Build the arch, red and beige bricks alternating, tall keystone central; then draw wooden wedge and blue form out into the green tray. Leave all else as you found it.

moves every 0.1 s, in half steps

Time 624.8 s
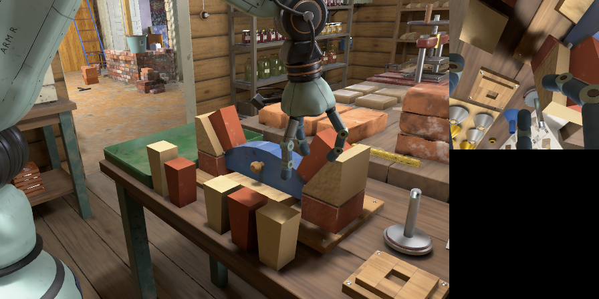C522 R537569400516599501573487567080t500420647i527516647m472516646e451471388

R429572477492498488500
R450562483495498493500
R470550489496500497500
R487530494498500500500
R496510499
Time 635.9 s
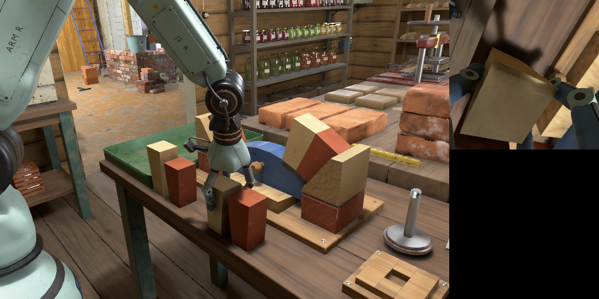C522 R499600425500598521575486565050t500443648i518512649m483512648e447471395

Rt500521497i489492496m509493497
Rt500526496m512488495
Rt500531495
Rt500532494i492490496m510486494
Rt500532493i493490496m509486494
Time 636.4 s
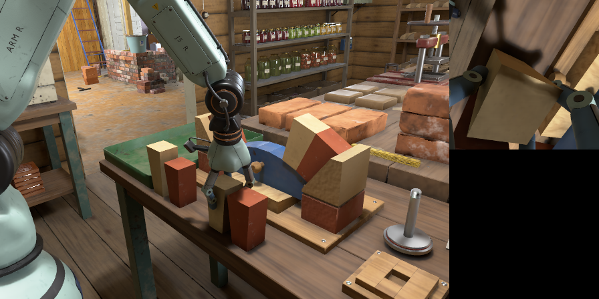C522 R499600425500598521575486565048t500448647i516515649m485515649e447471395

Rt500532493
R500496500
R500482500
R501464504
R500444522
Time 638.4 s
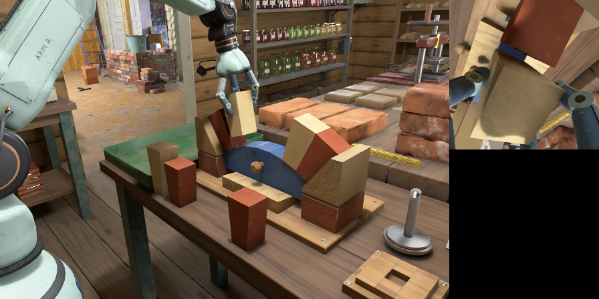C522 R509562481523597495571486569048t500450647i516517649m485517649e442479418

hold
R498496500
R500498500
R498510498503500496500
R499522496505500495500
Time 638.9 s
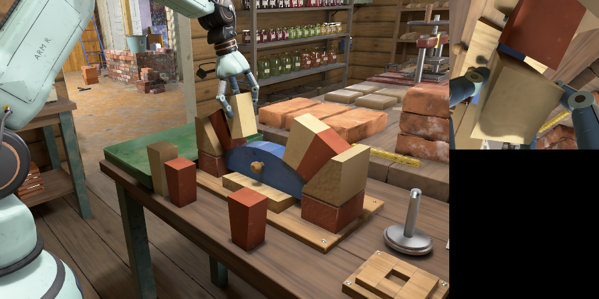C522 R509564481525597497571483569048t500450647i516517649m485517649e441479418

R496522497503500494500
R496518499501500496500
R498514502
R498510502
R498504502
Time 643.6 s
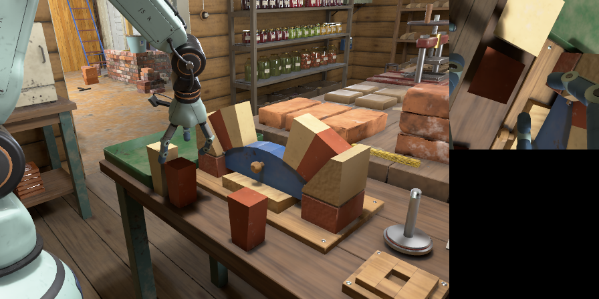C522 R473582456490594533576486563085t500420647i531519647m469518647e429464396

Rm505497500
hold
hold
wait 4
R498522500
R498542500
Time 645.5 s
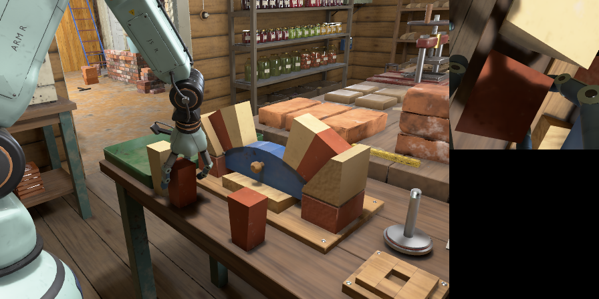C522 R472600455490594532576486563069t500428648i524514648m476514648e438470404

Rt500519502i490494500m510494500
Rt500517500i491495499m509495499
Rt500516498m507496498
Rt500518498i495497499
Rt500522497i493493497m507494497
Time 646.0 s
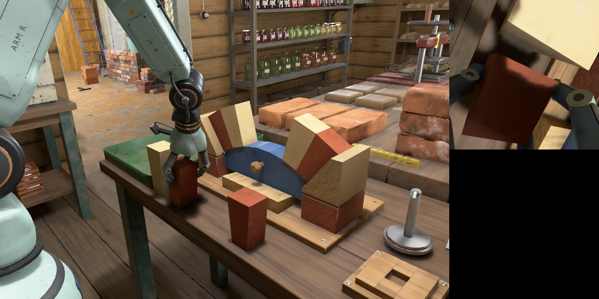C522 R471600455490594532576486564048t500443648i516512648m484512648e438470404

Rt500527496i491489495m509490495
Rt500530495i489484493m512486493
Rt500532494i489480490m512482491
Rt500532494i490478491m511479491
hold
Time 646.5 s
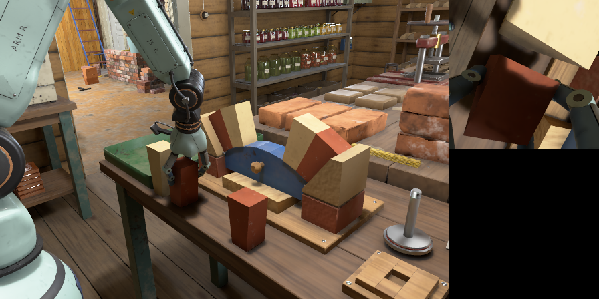C522 R472600456490594533576486563046t500446647i515512648m485512648e438470404

hold
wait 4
R500482500
R504464499
R523446496
R544430492
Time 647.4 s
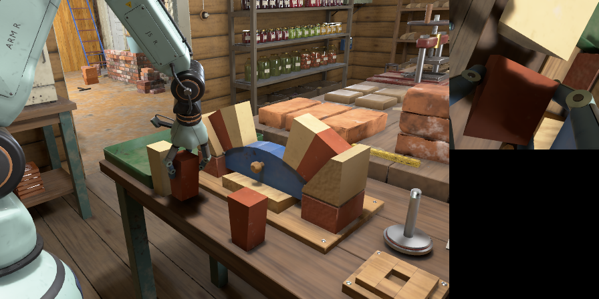C522 R474593455490594533576486564046t500446647i515512648m484512648e436468401

R563426491504500503500
R575428491505500505500
R581432490505500507500
R581432490505500505500
R581430490505500505500
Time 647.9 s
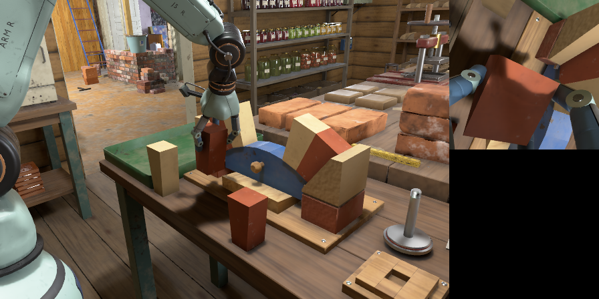C522 R494574453486592537576486563046t500446647i515512648m484512648e439467397

R579434492505500505500
R581438492505500505500
R585444491505500505500
R593452490507500505500
R595466490507500505500
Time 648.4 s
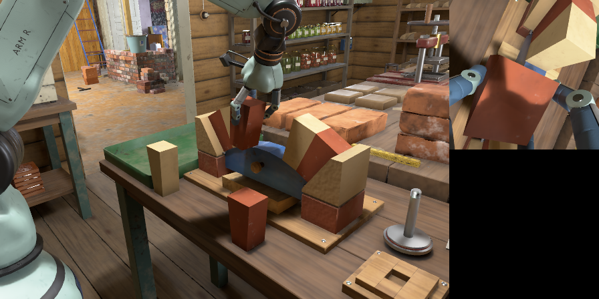C522 R515560452482589541577487563046t500446647i515512648m484512648e452474397

R592480494
R584494497504500503500
R563504499
R544508504
R522504504
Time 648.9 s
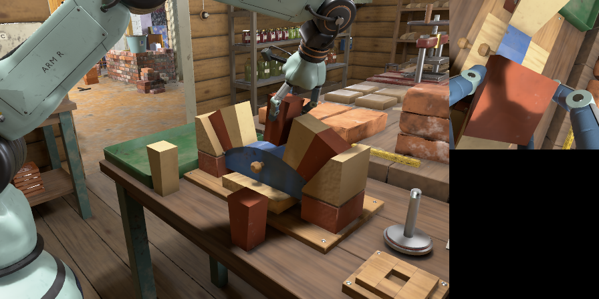C522 R537558451479587544577488562046t500446647i515512648m484512648e468489398

hold
hold
hold
hold
hold
R498498498500500502500
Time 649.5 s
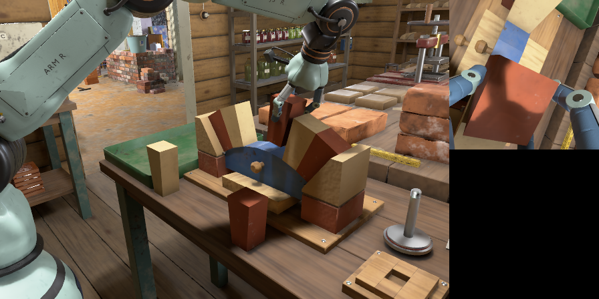C522 R538558451479587544577487562046t500446647i515512648m484512648e469489398

hold
hold
hold
R498510498500502498500
R499522496503502496500
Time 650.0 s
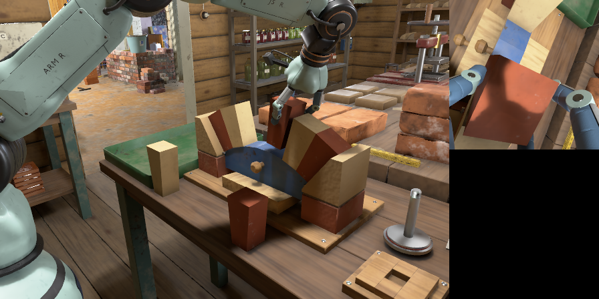C522 R538561451480587545578486561046t500446647i515512648m484512648e469489398

R501522494502502498500
R503520492
R503516494
R503508496500500500500
R503502496
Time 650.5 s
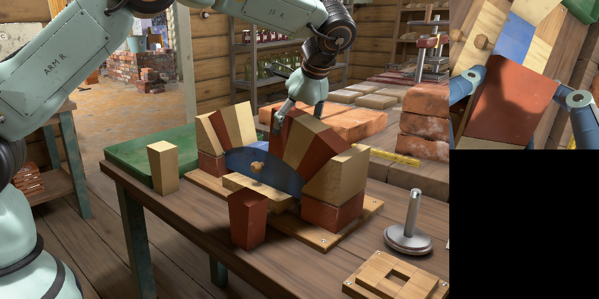C522 R539566450481587546578485561046t500446647i515512648m484512648e469490397

R500498498
hold
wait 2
Rt500489501i510506500m490506500
Rt500485499i508504498m492505498
Rt500482497i508504498m492505498
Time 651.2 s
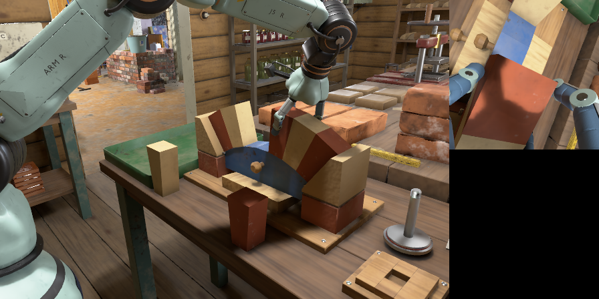C522 R539565450481587546578485561058t500438648i519515647m480515647e470490397

R498504500500500500500t500486498i510506500m490506500
R500504500t500493500i506503501m495502501
Rt500497501i503500501m497500501
Rt500495500i501498500m500498500
Ri500498500
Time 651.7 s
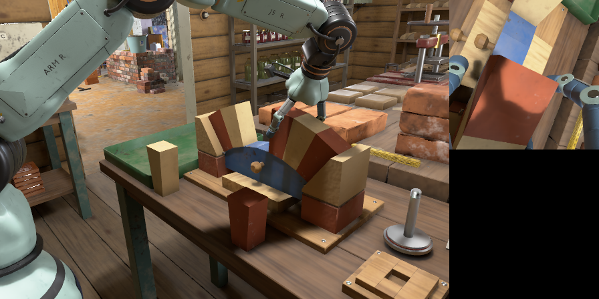C522 R539566450481587546578485561079t500423647i527518647m472518647e470490397

hold
Rm500499499
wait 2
R506478499
R511454498
R511432486498500498500
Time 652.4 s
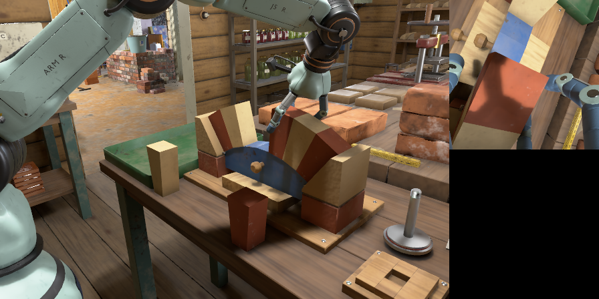C522 R540561450481587546578485561080t500420646i527517647m472516646e470490397

R507420471495500495500
R487440445489500492500
R465470425486500489500
R447500422484500487500
R438524424480500484500
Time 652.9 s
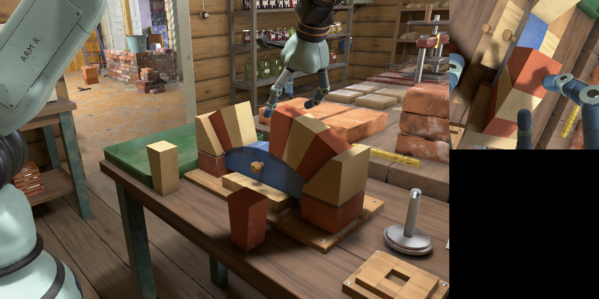C522 R534549434490592537577484562080t500420646i527517647m472516646e457477391

R437542432478500484500
R438554438476500486500
R443566445476500486500
R451574455480500486500
R458584460482500487500
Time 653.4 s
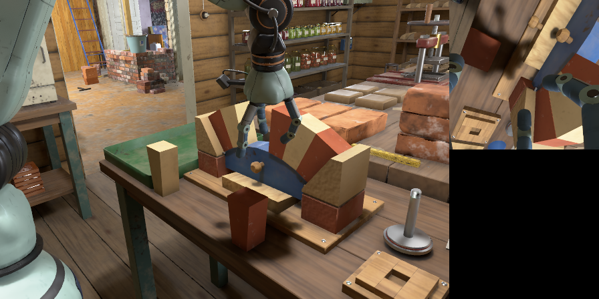C522 R519565417504598519574484565080t500420646i527517647m472516646e440466389

R467586468484500489500
R477574480487500492500
R488550490
R493528493
R498508498498500500500
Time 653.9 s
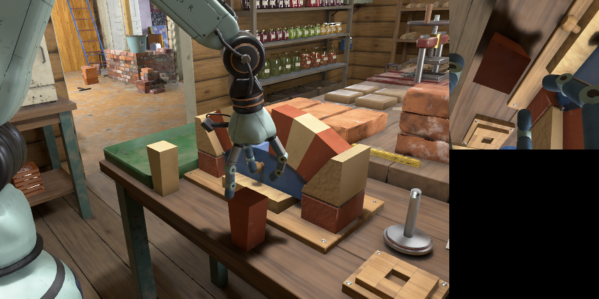C522 R513582411510599510573485567080t500420646i527517647m472516646e440466390

R500500500
hold
hold
hold
R500520500
R500542500
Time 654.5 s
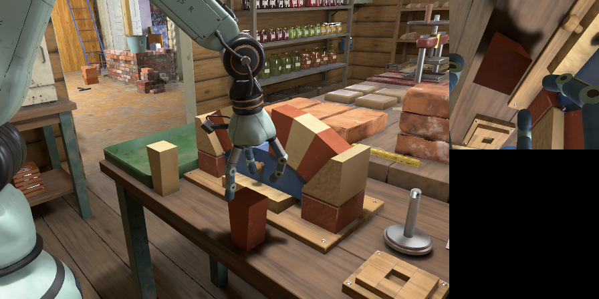C522 R513584411511599510573486567080t500420646i527517647m472516646e441467390

R500556500502500500500
R498564498
R496558497
R498544498
R498524500
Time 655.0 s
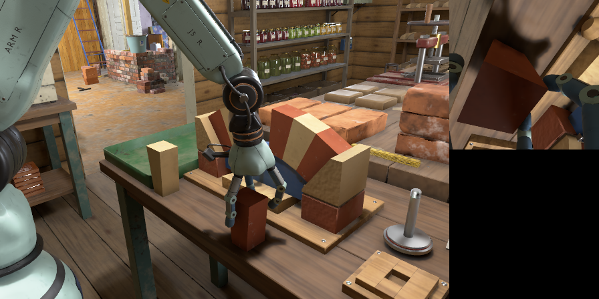C522 R513599410510599510573485567080t500420646i527517647m472516646e450472392

hold
hold
hold
Rt500510501i493495499m509495500
Rt500522504i491494501m508495502
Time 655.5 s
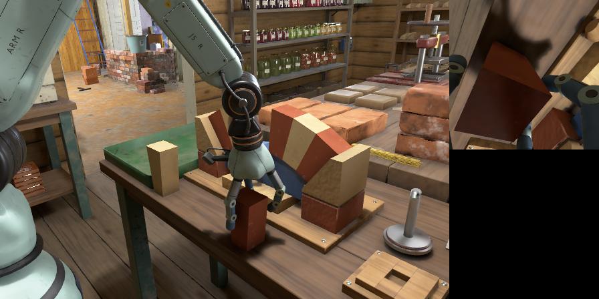C522 R513600410511599510573485567070t500426647i524514647m476514647e450472393

Rt500522503i491494501m509495502
Rt500520500i491494499m509495499
Rt500516498m507496499
Rt500518497i494496498m505496498
Rt500523497i491492497m508493497
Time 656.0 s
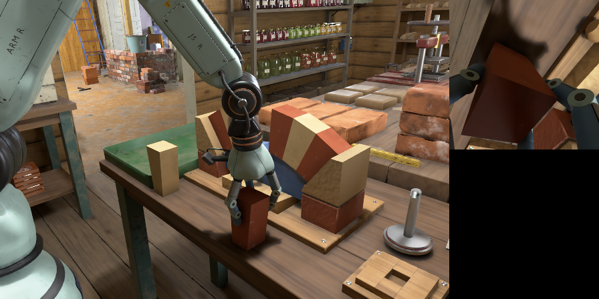C522 R513600410510599510573485567049t500444647i517513648m483513648e450472393

Rt500528496i488488495m510489495
Rt500532494i489484493m512484493
Rt500532494i490484493m512482492
Rt500532494m511482492
hold
R500496500
R500482500
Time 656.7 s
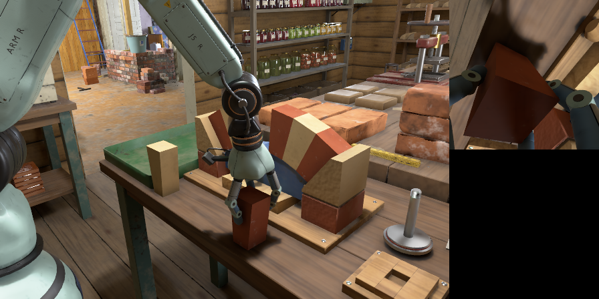C522 R513599410511599511573485567047t500446647i516513649m484513648e450472393

R499462504
R499438516498500500500
R498418532496500497500
R498410548496500497500
R495408562496500497500
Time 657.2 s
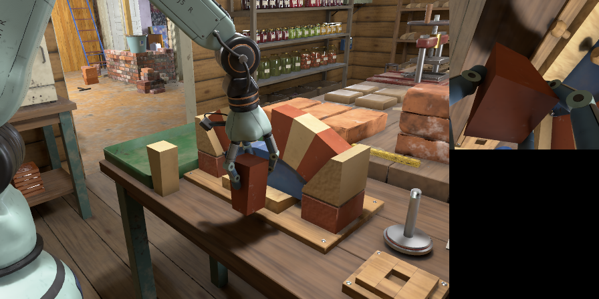C522 R513581419513599509573485567047t500446647i516513649m484513648e440466392

R494414568494500497500
R491416574495500495500
R491420574495500495500
R493422576495500495500
R496426581495500495500
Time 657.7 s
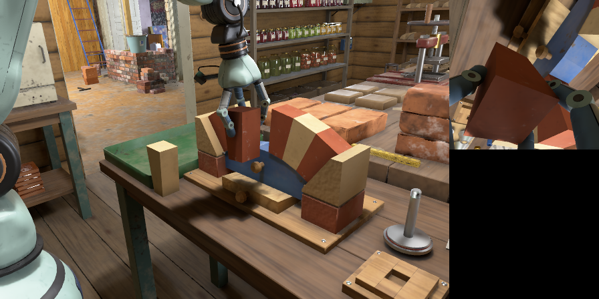C522 R511559439518598503572485568047t500446647i516513649m484513648e432464394

R501434587494500497500
R510456595494498497500
R519480597495498495500
R531506591495500495500
R535526575496500497500
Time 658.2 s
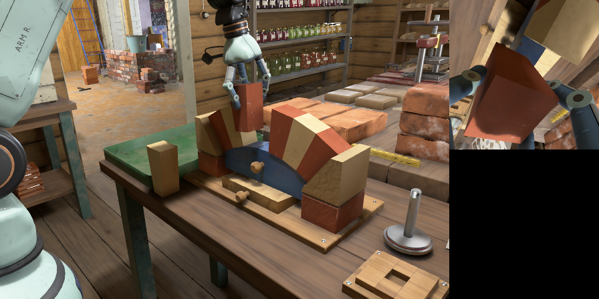C522 R516553464522598498571486569047t500446647i516513649m484513648e439471406

R531532554
R523526532
R510512514500500498500
R502502502
hold
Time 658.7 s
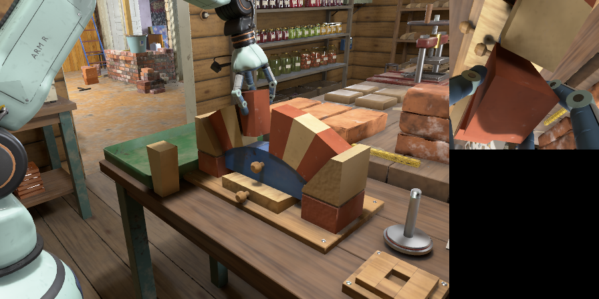C522 R520559471523597498571485569047t500446647i516513649m484513648e445478413

hold
hold
hold
R498508502500498500500
R498522502502496498500
R495526503503496496500
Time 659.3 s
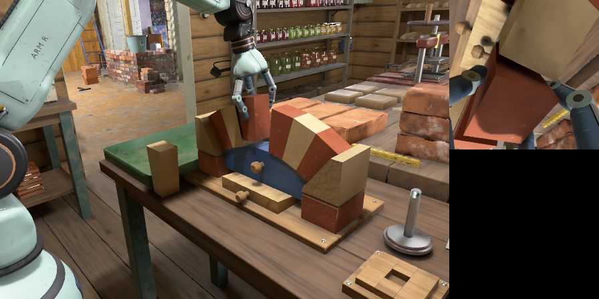C522 R520562471524597500570483570047t500446647i516513649m484513648e445478413

R495518503
R495512503500498500500
R495508503
hold
R498498500
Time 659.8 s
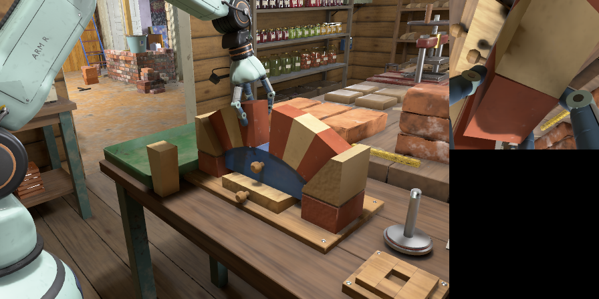C522 R519566472524597500569483571047t500446647i515514649m484513648e444478414

hold
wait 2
Rt500490500i506502500m496500500
Rt500487500i510505499m491505499
Rt500484499i508505499
Rt500487499i510507500m491506499
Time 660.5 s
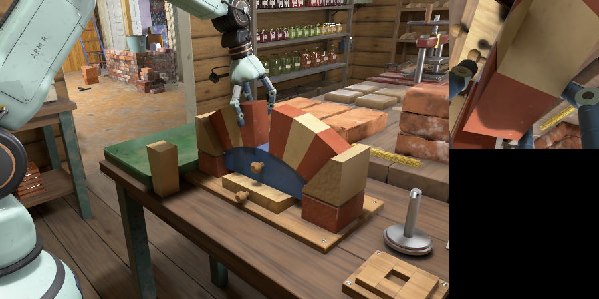C522 R519565472524597500569483571065t500434647i522517648m478516648e444478414

R500504500500500500500t500492500i507502500m493503500
Rt500494500i504499499m495500499
Rt500494500
Rt500494499i501498499
hold
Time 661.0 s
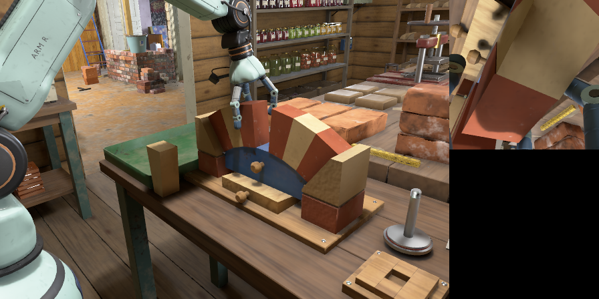C522 R519566472524597500569483571082t500421646i529517647m471517647e444478414

Rt500499500
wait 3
R501480506
R498456512
R475442516
R448440517502500502500
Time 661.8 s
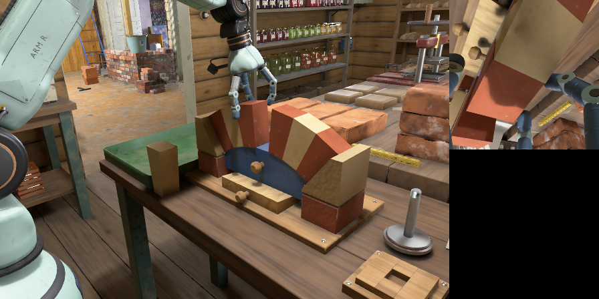C522 R517558474524597500569483571082t500420646i529517647m471517647e443476413

R422456515503502505500
R407480510505502505500
R400500505505500507500
R399512498505500509500
R404526493505502509500
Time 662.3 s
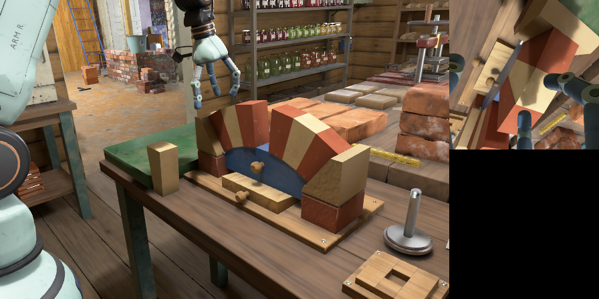C522 R491553476520598504570483569082t500420647i529517647m471517647e430467406

R406536490506502509500
R409544488506502509500
R413550489505502509500
R418558492505500507500
R428562493505500507500
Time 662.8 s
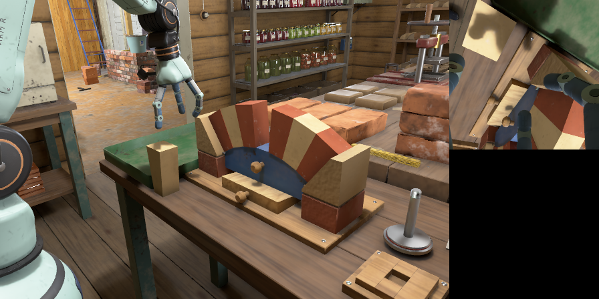C522 R467566473513599509572484567082t500420647i529517647m471517647e422463400

R446554493
R468542494
R486524498500500502500
hold
hold
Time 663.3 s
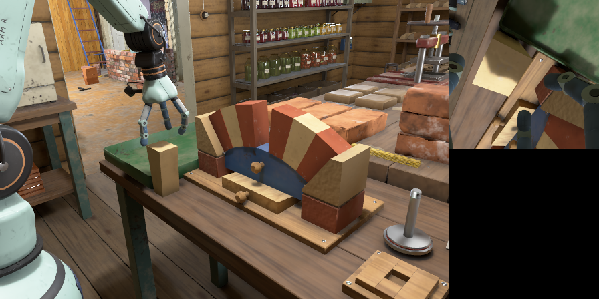C522 R458575472511599510573485567082t500420647i529517647m471517647e422463401

hold
hold
hold
R502500500
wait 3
R498520500
R498542498
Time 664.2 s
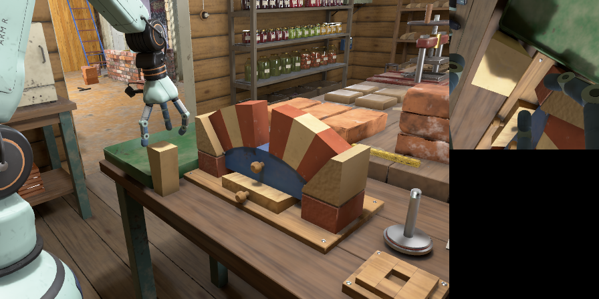C522 R458577472511599510573485567082t500420647i529517647m471517647e422464402

R498558498
R498564498
R498556500
R498544498
R498524498
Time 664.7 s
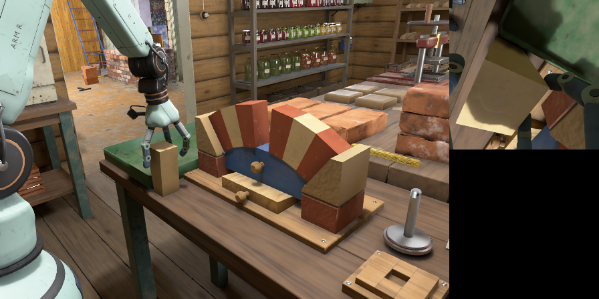C522 R458591471511599510573486567082t500420647i529517647m471517647e426468410

hold
hold
R500500500
Rt500509500i491495500m508495500
Rt500521504i491495502m508495502
Rt500522502i491495501m509495501
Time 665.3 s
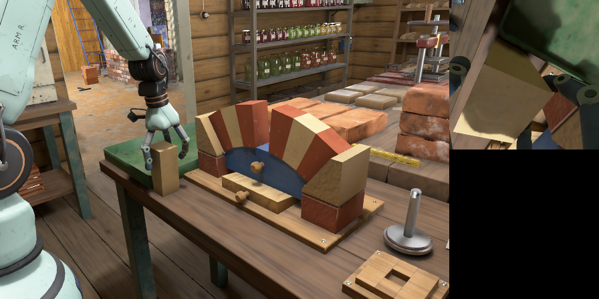C522 R458593471511599510573485567068t500430648i524514647m476514647e426468410

Rt500520500i490494499m510494499
Rt500516498m509494498
Rt500519497i492495498m507495499
Rt500524496i489491496m510492497
Rt500529495m511489496
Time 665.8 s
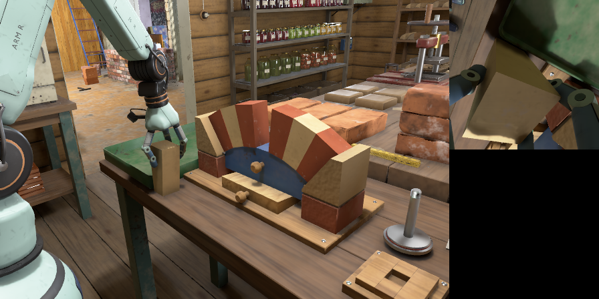C522 R458593471511599510573485567049t500446647i517514649m483514649e426468410

Rt500532494m510487496
Rt500532494i491489496
Rt500532493m508486495
hold
hold
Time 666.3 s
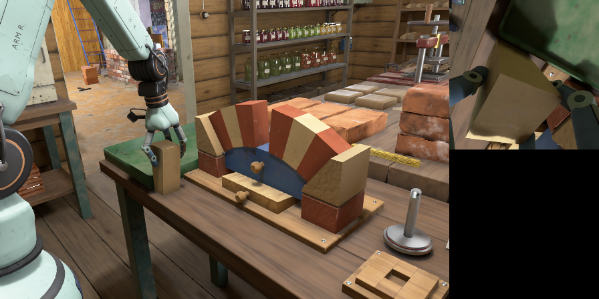C522 R458593471511599510573486567048t500448647i516516649m484515649e426468410

R502482500
R504464499
R513440496
R526416490
R543406485
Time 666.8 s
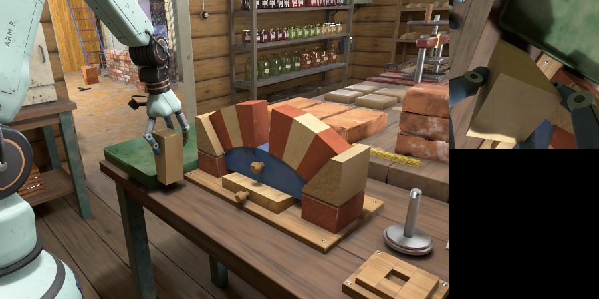C522 R461582470511599510573485567048t500449647i516516649m484516650e424465403

R556408483
R560412484
R560412484
R558410484
R555410485
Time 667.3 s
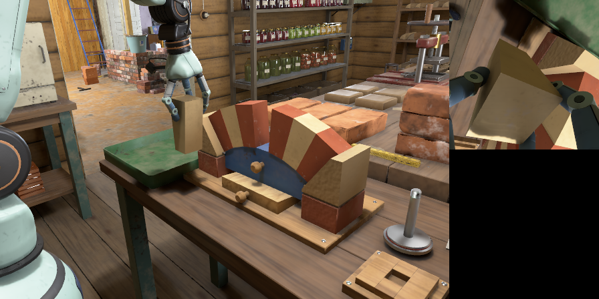C522 R476560466511599510573485567048t500449647i516517649m483516650e422462395

R555408485
R555408485
R559410486
R562416484
R572424484
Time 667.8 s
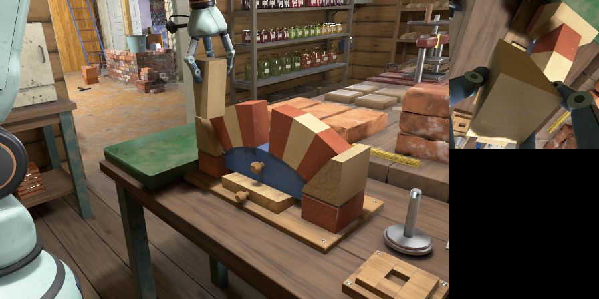C522 R494534462511599510573485567048t500449647i516517649m484516650e425462395

R582432484
R590452483
R594470486
R595488492
R587504499
